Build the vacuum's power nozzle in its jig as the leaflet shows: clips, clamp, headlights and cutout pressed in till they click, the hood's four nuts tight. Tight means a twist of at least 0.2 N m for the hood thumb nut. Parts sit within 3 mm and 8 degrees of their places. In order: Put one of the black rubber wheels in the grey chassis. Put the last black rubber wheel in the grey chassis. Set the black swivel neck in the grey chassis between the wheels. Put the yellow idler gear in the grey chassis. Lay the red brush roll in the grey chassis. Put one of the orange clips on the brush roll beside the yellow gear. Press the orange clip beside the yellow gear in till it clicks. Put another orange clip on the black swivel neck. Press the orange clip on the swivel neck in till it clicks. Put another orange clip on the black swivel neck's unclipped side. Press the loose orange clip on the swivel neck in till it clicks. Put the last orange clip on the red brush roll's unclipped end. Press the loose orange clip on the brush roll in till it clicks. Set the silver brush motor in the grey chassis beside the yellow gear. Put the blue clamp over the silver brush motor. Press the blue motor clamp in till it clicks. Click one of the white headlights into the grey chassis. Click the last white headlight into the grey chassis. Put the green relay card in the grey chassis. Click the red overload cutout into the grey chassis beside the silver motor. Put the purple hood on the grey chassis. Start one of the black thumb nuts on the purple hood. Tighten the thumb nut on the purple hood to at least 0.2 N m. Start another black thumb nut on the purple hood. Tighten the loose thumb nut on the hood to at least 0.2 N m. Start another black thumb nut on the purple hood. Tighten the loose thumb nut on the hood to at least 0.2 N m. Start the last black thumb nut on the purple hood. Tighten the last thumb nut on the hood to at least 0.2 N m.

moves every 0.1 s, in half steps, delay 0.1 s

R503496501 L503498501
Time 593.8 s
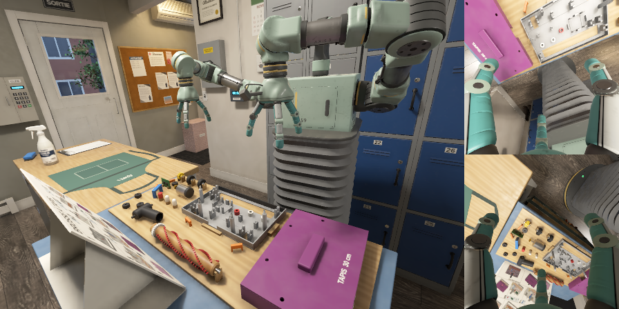C521 R453547484500600500583500444142t500418647i571541647m429541647e472495552 L528543393500600500417500555142t500582647i571459647m429459647e597487374

B500499505
B501495518
B503490536
B504485553
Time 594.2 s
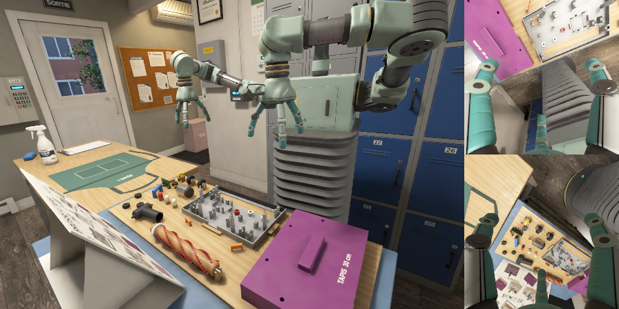C521 R452546481500600500585500447142t500418647i571541647m429541647e470495550 L530543391500600500415500553142t500582647i571459647m429459647e598487375

B505481565
R501500502 B505480571
B505480570
B505482563
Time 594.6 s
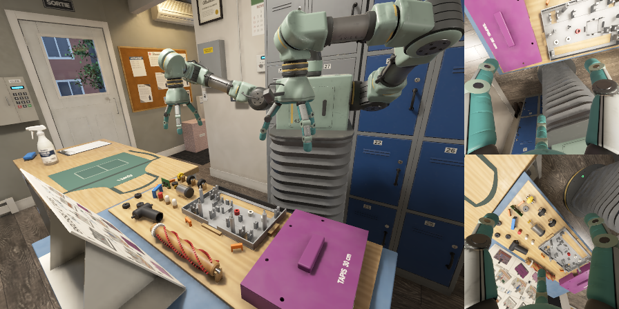C521 R447547458501600500593499463142t500418647i571541647m429541647e454495531 L540544383501600500407501537142t500582647i571459647m429459647e609487379

B504485552
B503491535
B501496517
hold
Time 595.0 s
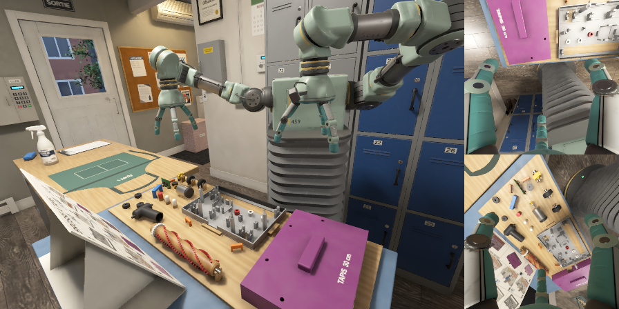C521 R447547440501600500597500475142t500418647i571541647m429541647e443495511 L548544379500600500403500525142t500582647i571459647m429459647e619487384

hold
hold
L501498502
hold
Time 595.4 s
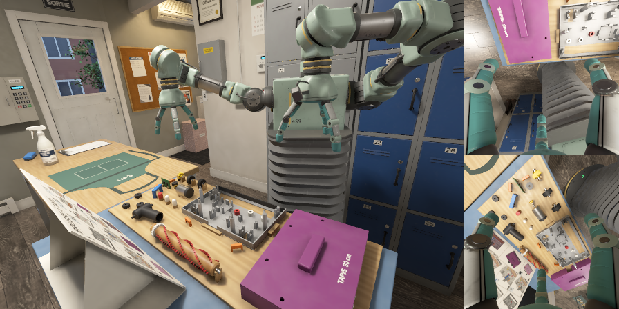C521 R448546441500600500597500475142t500418647i571541647m429541647e443495510 L549543379500600500403500525142t500582647i571459647m429459647e620487384

hold
hold
hold
R506502504500502500500 L506498504
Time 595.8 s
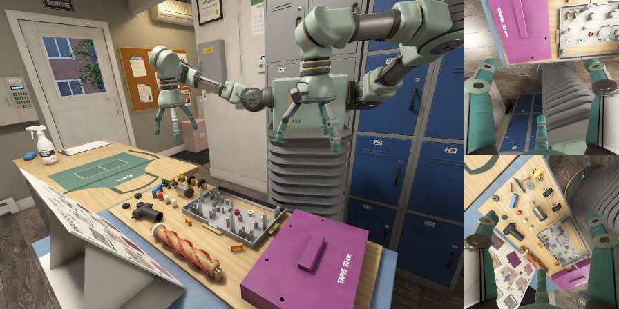C521 R447547440500600500597500475142t500418647i571541647m429541647e443495510 L549543379500600500403500525142t500582647i571459647m429459647e619487384

R506506504t500504500i497498500m503498500 L508498503
R509512505500504500500t500512500i490494500m510494500 L512498503
R509514505500506500500i490494500m510494500 L518498505500498500500
R512518505500508500500t500510500i491495500m509495500 L525498506
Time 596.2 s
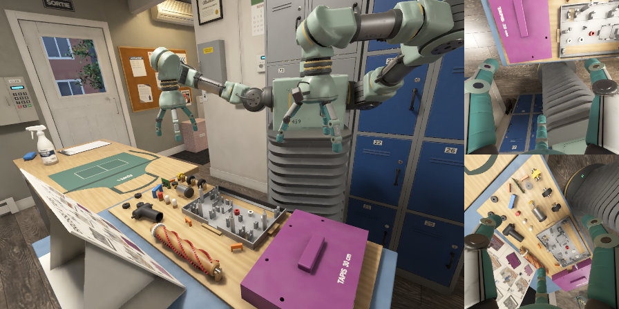C521 R448548441501600500597500474133t500426647i564537647m436537647e442496510 L550544379500600500403500524142t500582647i571459647m429459647e620487384

R512520507500508500500t500507499i491495499m509495499 L530496507500498500500
R514520506500508500500t500506500i491495500m509495500 L535496508500496500500
R515522508500508500500t500505500i491495500m509495500 L540498509
R514524506500508500500t500506500i490494500m510494500 L545498509500496500500
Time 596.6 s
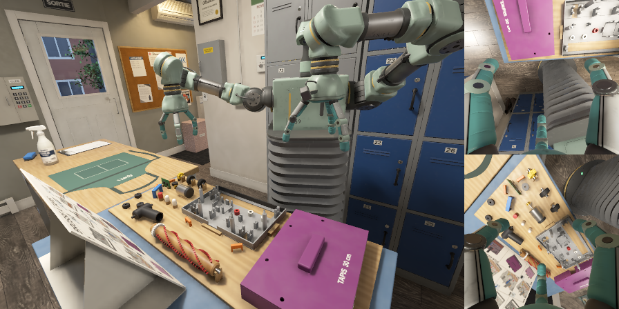C521 R450552441501600500595499469110t500435647i554531647m446531647e441500511 L554543380500600500403500523142t500582647i571459647m429459647e624487384

R515526508500508500500t500507500i490494500m510494500 L547498510500496500500
R515526508500508500500t500508500i490494500m510494500 L552498510500496500500
R515528508498510501500t500508500i490494500m510494500 L554498511500494500500
R515530508498510501500t500508500i490494500m510494500 L559498511
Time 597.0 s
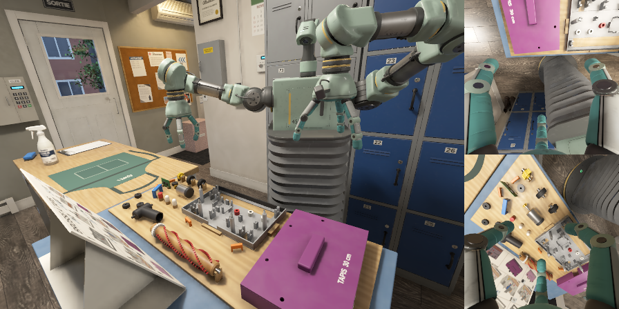C521 R452557442501600500594499465087t500444647i542524647m458524647e440504511 L562543381500600500402500520142t500582647i571459647m429459647e632486384

R518530509501512502500t500508500i490494500m511494500 L560498513500494500500
R518532509501512502500t500508500i489494500m511494500 L562498512500494500500
R518532509500512500500t500512500i489494500m511494500 L562498512500494500500
R518532509500512500500t500512500i495497500m505497500 L563498511500494500500
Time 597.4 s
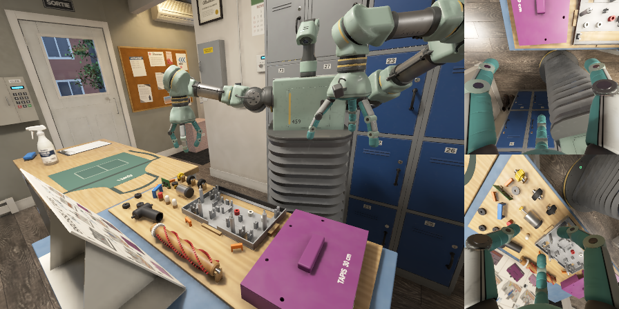C521 R454562443500600500591500459062t500453647i531518647m470518647e439508511 L572544383500600500401500517142t500582647i571459647m429459647e641487384

R516532510500510500500t500512500i495497500m505497500 L564498513500494500500
R516532510500510500500t500512500 L567498514500494500500
R518532509500510500500t500506498i489494496m511494496 L567498514502494499500
R518532509500512500500t500503500i499499500m501500500 L566498512502494499500
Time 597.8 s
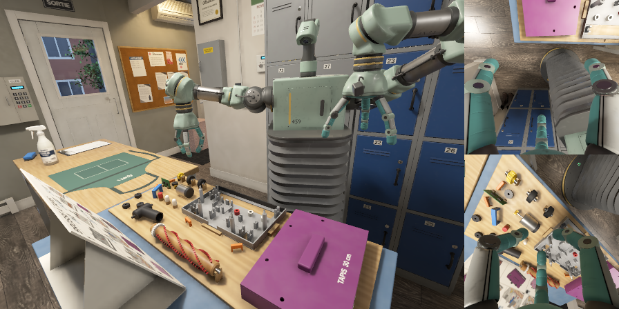C521 R457568444500600500588500453043t500468647i525514647m476514647e438513512 L582544385500600500401500514142t500582647i571459647m429459647e652487386

R518532509500512500500t500505499i494497498m505497498 L564498513502494499500
R516532510500512500500t500514496i487493494m513493494 L563498511500494500500
R516532510500510500500t500501500i500501500m499500500 L562498512
R516532510500510500500t500498501i506504502m494503502 L560498513500496500500
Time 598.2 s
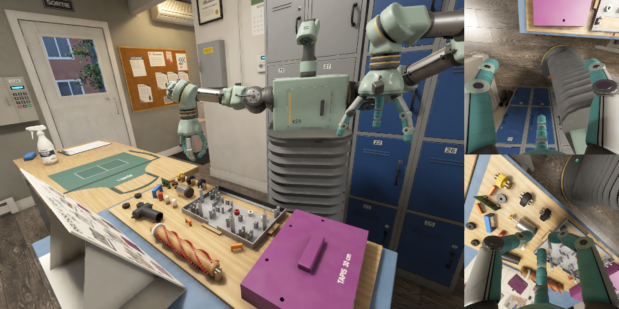C521 R459574445500600500585500447022t500478644i515509643m485509643e437515512 L593544387500600500401500510142t500582647i571459647m429459647e662489389

R515530508500510500500i511506504 L557498512500496500500
R515528508500510500500 L554498511500494500500
R514526506498510501500 L552498510499494498500
R512526507498510501500 L547498510
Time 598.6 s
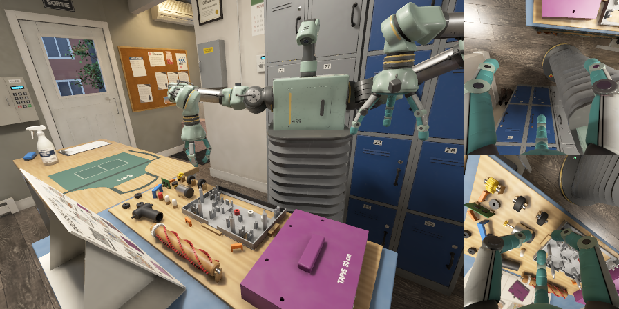C521 R461580446500600500581500442038t500473646i523514646m477513646e437516512 L602543388500600500400500508142t500582647i571459647m429459647e671490392

R512524505500508500500 L545498509500496500500
R510522506500508500500 L539498508
R507520505500506500500 L535498508500496500500
R504520505501506502500 L529498506
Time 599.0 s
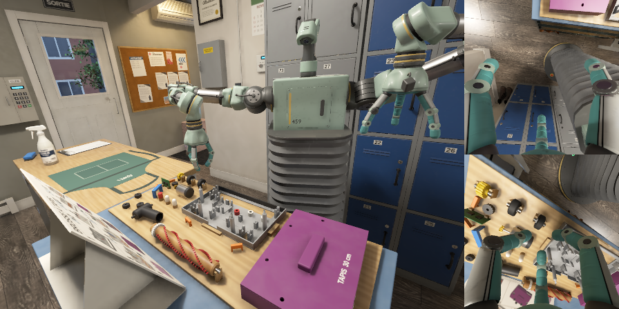C521 R463584447500600500579500438039t500473646i524514646m476514646e437518512 L609544390500600500400500505142t500582647i571459647m429459647e678492396

R504518505 L525498506
R504516503 L518498505
R502512504 L513498505
R501508502
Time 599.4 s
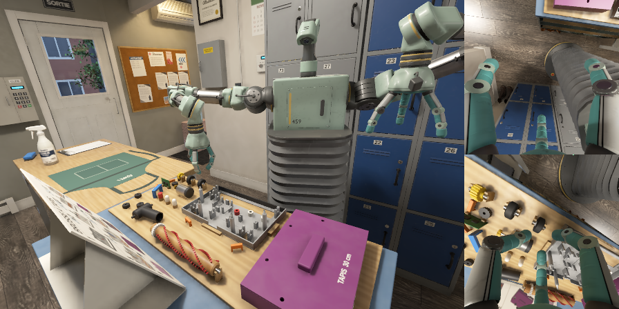C521 R464588447500600500577500436039t500473646i524514646m476514646e437519511 L613543390500600500400500504142t500582647i571459647m429459647e682493398

L505498502500498500500
hold
hold
hold
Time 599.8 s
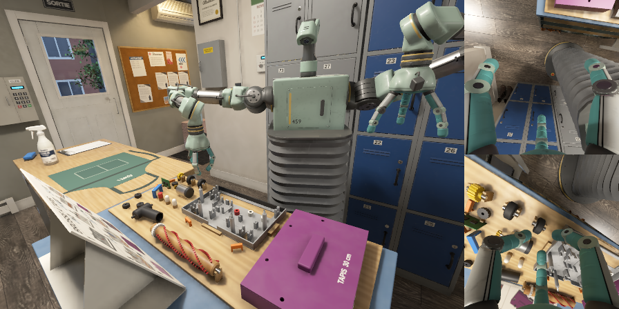C521 R463589447500600500577500436039t500473646i524514646m476514646e437519511 L613543390500600500400500504142t500582647i571459647m429459647e683493399

hold
R504496503 L502498504
R504494505 L504498505
L504496505
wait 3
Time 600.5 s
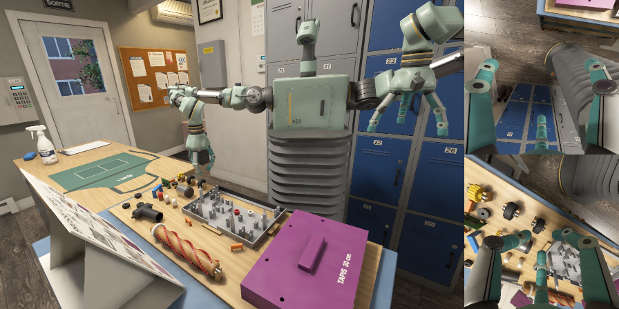C521 R464588447500600500577500436039t500473646i524514646m476514646e437519511 L614543391500600500400500504142t500582647i571459647m429459647e683493399

R501510502
R500526500
R500542500
R500548500
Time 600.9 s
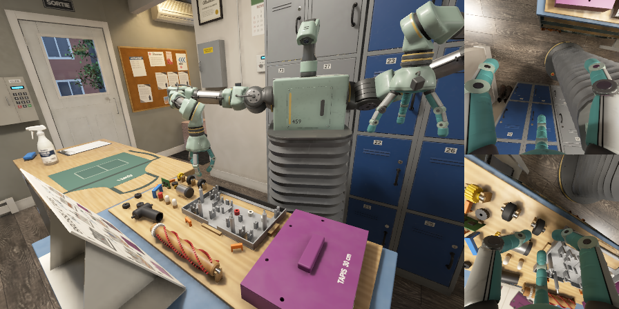C521 R464591447500600500577500436039t500473646i524514646m476514646e437520511 L614543391500600500400500504142t500582647i571459647m429459647e683493399

R502546504
R502538504
R502524504
R501514502
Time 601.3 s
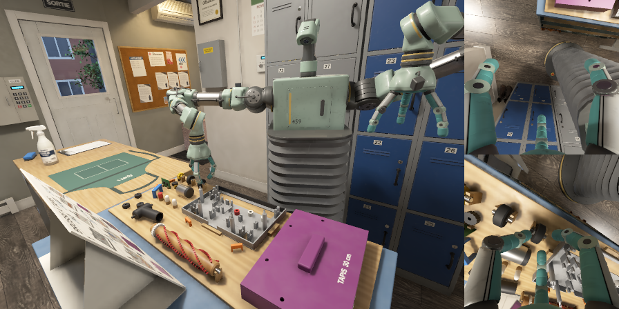C521 R464599447500600500577500437039t500473646i524514646m476514646e436523509 L614543390500600500400500504142t500582647i571459647m429459647e683493399

hold
hold
hold
Rt500503500i497498500m503498500
Rt500504500i496498500m504498500
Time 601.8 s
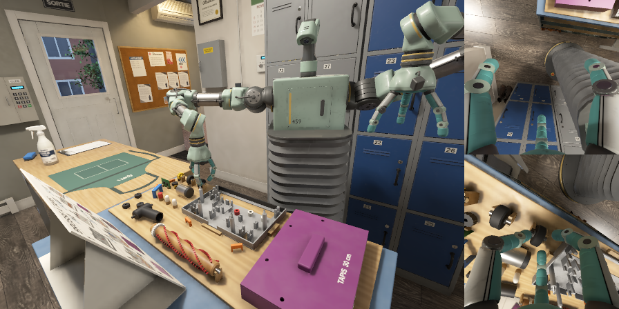C521 R463600447500600500577500436039t500473646i524514646m476514646e436524509 L614543390500600500400500504142t500582647i571459647m429459647e683493399

Rt500504500
Rt500504500i496498500m504498500
Rt500504500i496498500m504498500
Rt500504500i496498500m504498500
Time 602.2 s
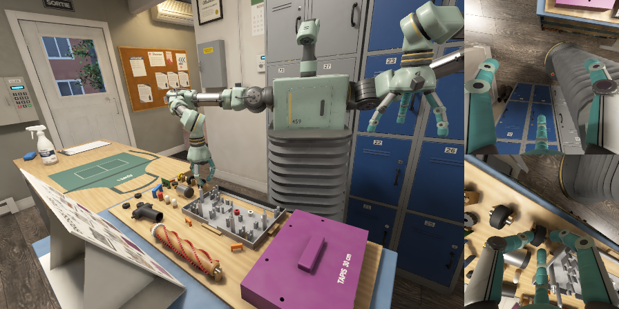C521 R463600447500600500577500436030t500477646i520512646m481511646e436524509 L614543391500600500400500504142t500582647i571459647m429459647e683493399

Rt500499500i496498500m504498500
Ri496497500m504498500
Ri496497500m504498500
Ri496497500m504497500
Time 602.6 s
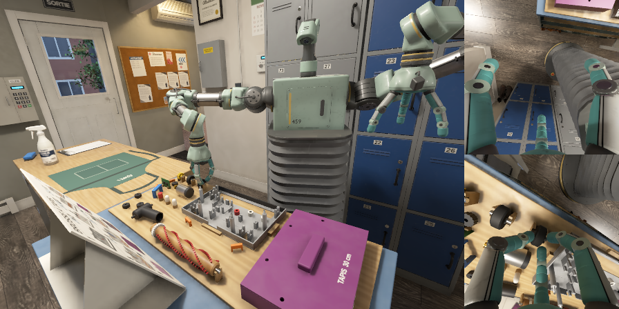C521 R463600447500600500577500436023t500477646i515509646m485509646e436524509 L614543391500600500400500504142t500582647i571459647m429459647e683493399

Ri496498500m504497500
Ri496498500m504497500
Ri495497500m501500500
Rt500503499i496498498m504498498
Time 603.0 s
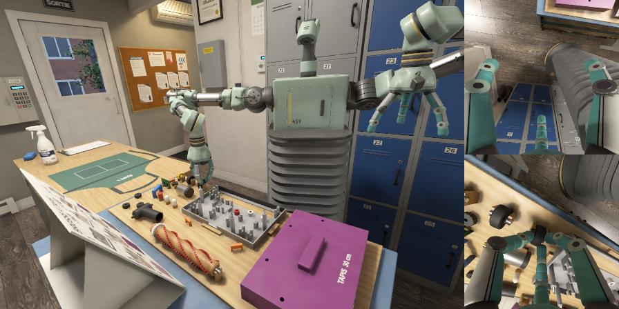C521 R464600447500600500577500436018t500477646i512507647m488507647e436524509 L614543390500600500400500504142t500582647i571459647m429459647e683493399

Rt500507498i492495495m508495495
Rt500511496i489493492m512493492
Ri491494494m510494494
Rt500511496i493493495
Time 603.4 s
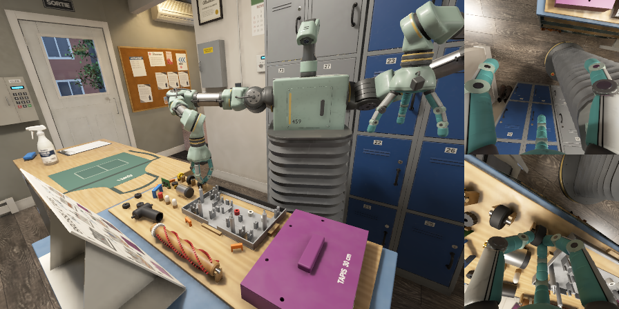C521 R463600447500600500577500436011t500478646i507506645m493506644e436524509 L614543391500600500400500504142t500582647i571459647m429459647e683493399

Rm506494497
Ri494493496
Rm505493497
hold
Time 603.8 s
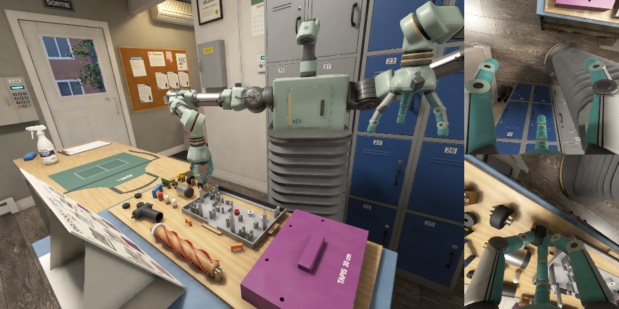C521 R463600447500600500577500436011t500479646i507506645m493506645e436524509 L614543390500600500400500504142t500582647i571459647m429459647e683493399

hold
R501494502
R501488502i495492496m505492496
R501482502
R502476504
